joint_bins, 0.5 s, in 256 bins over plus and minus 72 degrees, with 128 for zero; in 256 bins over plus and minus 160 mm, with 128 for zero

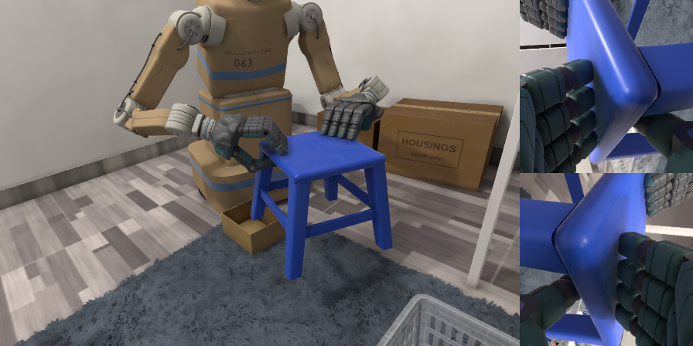R joints 23 45 113 -87 49 128, 617 -164 419, 47 81 -36, 19 31 93, 25, tips 0 -29 179, 43 21 183, 14 21 183, -14 21 183, -43 21 183. L joints 32 20 112 -109 64 131, 631 41 417, 41 -85 -34, -16 30 -94, 25, tips 0 29 179, 43 -22 182, 14 -22 182, -14 -22 182, -43 -22 182. Torso joints 11. Camera 1331 -534 739, -83 37 -43, 43 90 -7

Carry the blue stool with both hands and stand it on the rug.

101 156 126 175 93 95 17 128 128 128 128 128 128 128 128 128 128 128 128 128 128 128 147 100 103 112 145 110 16 128 128 128 128 128 128 128 128 128 128 128 128 128 128 128 128
